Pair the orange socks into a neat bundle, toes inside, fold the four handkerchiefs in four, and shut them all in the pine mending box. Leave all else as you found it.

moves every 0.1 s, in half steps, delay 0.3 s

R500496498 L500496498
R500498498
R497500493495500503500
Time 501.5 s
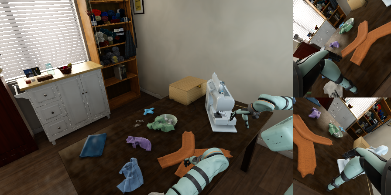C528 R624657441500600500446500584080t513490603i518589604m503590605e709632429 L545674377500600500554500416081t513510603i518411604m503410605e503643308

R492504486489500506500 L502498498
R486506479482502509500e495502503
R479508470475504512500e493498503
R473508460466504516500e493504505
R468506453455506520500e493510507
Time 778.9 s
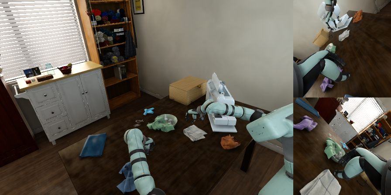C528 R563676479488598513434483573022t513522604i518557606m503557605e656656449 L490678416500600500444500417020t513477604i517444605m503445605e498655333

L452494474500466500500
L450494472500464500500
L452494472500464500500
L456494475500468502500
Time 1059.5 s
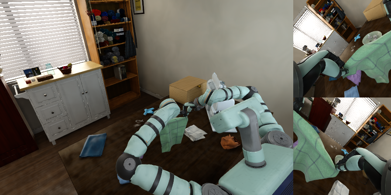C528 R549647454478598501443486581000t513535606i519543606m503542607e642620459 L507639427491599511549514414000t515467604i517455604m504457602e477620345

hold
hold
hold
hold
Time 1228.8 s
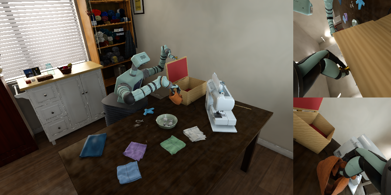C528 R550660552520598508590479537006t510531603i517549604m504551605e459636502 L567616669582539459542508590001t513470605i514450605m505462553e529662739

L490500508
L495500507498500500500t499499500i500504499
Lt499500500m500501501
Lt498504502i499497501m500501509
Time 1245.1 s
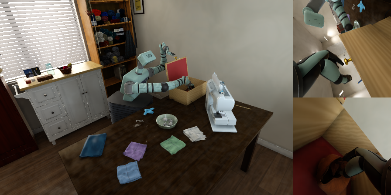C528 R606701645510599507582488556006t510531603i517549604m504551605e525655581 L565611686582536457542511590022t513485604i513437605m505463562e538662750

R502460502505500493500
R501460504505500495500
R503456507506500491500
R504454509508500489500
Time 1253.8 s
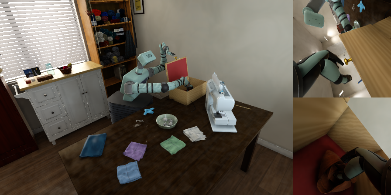C528 R601704642506600504582493557033t513517605i518563606m503563605e525654577 L565611686582536457542511590022t513485604i513437605m505463562e538662750

R494496497
R493496495
R491494494
R491490494
R489488494
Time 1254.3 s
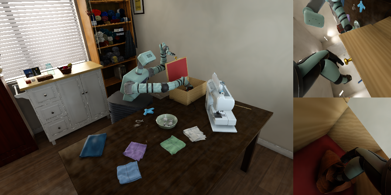C528 R601704642506600504582493557034t513515604i518562606m503563605e525654577 L565611686582536457542511590022t513485604i513437605m505463562e538662750

R487484491
R486478489498500502500
R486474489497500504500
R486468489e498478489
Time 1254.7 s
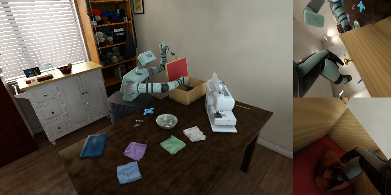C528 R600703641506600504582493557034t513515604i518562606m503563605e525653575 L565611686582536456543511590022t513485604i513437605m505463562e538662750

R484462489
R486456489500500502500
R488454489497500504500
R490452490
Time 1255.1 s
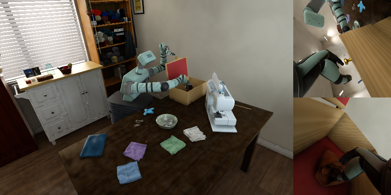C528 R597697639505600503582495557034t513515604i518562606m503563605e525649571 L565611686582536456543511590022t513485604i513437605m505463562e538662750

R492452488
R494452487500500502500
R494454489497500504500
R494460489497500504500
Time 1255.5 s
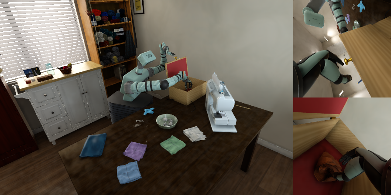C528 R595687636503600501582496557034t513515604i518562606m503563605e524643568 L565611686582536456543511590022t513485604i513437605m505463562e538662750

R495470493499500504500
R497484495500500502500
hold
hold
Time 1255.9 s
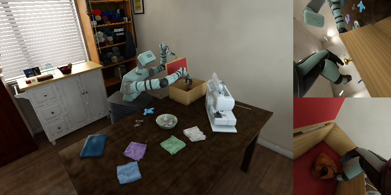C528 R594678634501600500582499557034t513515604i518562606m503563605e523638567 L565611686582536457543511590022t513485604i513437605m505463562e538662750

hold
R493468493500502500500t500495500i500506500m500506500
R491438484500506500500t500492500i500509500m500509500
R488428477500508500500
R487432471500508500500t500495500e486460487
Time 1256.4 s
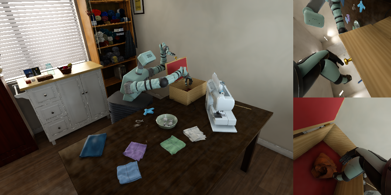C528 R594678634500600500582500557034t513515604i518562606m503563605e523637568 L565611686582536457542511590022t513485604i513437605m505463562e538662750

R484448466500508500500
R481466464500512500500
R476480455500520500500
R472486446500524500500
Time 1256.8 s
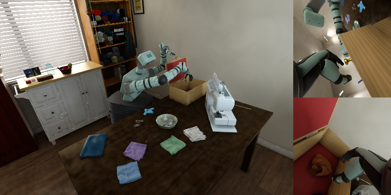C528 R593664629500600500585500552050t512508605i518571606m503571605e521629565 L565611686582536456543511590022t513485604i513437605m505463562e538662750

R464488436500526500500
R457490427500528502500
R453492418500530502500
R452494411500532502500
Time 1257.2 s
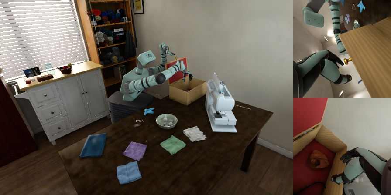C528 R588659619501600500592499540051t512507605i518571606m503571605e516623555 L565611686582536456543511590022t513485604i513437605m505463562e538662750

R451494407500532502500
R450494403500532502500
R452494399498532502500
R458494402498534502500e441486456
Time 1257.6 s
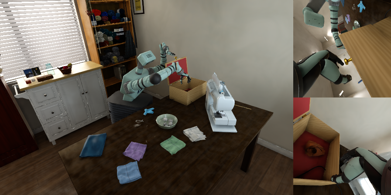C528 R578658602501600500598499518051t512507605i518571606m503571605e505618541 L565611686582536456543511590022t513485604i513437605m505463562e538662750

R468496404500536502500e450490466
R477498406500534502500e457498469
R483502407500534502500
R488508404500536502500
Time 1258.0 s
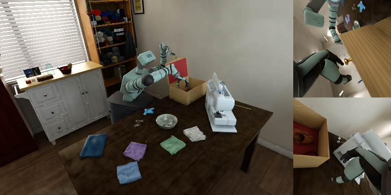C528 R568657580501600500600499493051t512507605i518571606m503571605e491614528 L565611686582536456543511590022t513485604i513437605m505463562e538662750

R493512399498536500500
R497516398498536500500
R501520398498534500500
R503524399498534500500
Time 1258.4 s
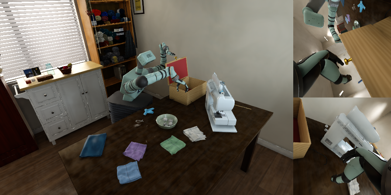C528 R564659560500600501594500467051t512507605i518571606m503571605e481615522 L564611686582536456543511590022t513485604i513437605m505463562e538662750

R507526402500536500500
R509530402500534500500
R510532406498534500500
R511532411498534500500
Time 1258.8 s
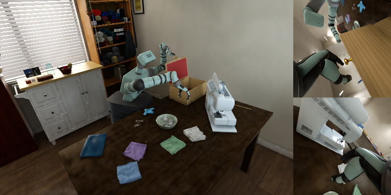C528 R564663537501600500582499443051t512507605i518571606m503571605e477618517 L565611686582536457543511590022t513485604i513437605m505463562e538662750

R514534415498532500500e524516505
R515534421498530500500
R516534428498528500500
R515536432498524498500
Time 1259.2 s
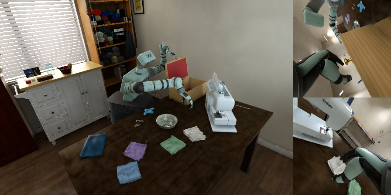C528 R567671516500600500564500423051t512507605i518571606m503571605e478623516 L565611686582536457542511590022t513485604i513437605m505463562e538662750

R519542432498520498500
R521546433498514500500
R520552441498512500500
R515554452498512498500
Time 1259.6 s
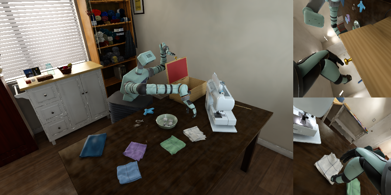C528 R570679499500600500546500411051t512507605i518571606m503571605e483627517 L565611686582537457542511590022t513485604i513437605m505463562e538662750

R510554469498508498500
R505554485498506498500
R501556496
R498554500
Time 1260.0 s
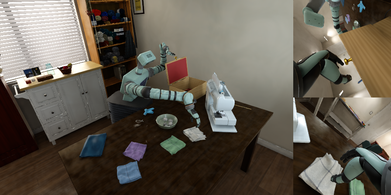C528 R574691486500600500536501407051t512507605i518571606m503571605e491636519 L565611686582537457542511590022t513485604i513437605m505463562e538662750

R498534502
hold
hold
R498496502
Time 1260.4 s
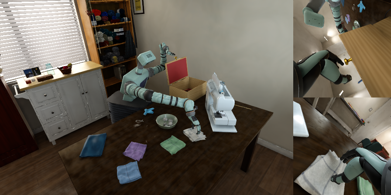C528 R575704484500600500534500406051t512507605i518571606m503571605e494643520 L565611686582536457542511590022t513485604i513437605m505463562e538662750

hold
R498506502e515504507
R500514502
R500516502500502500500
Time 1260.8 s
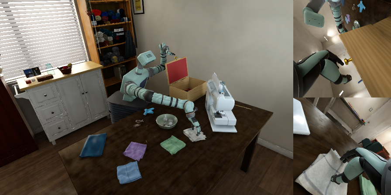C528 R575705484501600500534499406051t512507605i518571606m503571605e494643520 L564611686582536457542511590022t513485604i513437605m505463562e538662750

R497514504
R498508502500500500500
hold
R496496501
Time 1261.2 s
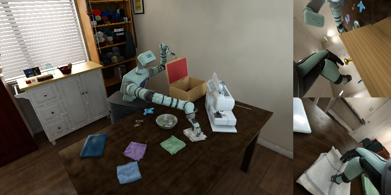C528 R576708484500600500533500406051t512507605i518571606m503571605e496644520 L565611686582537457542511590022t513485604i513437605m505463562e538662750

hold
hold
hold
R498500500
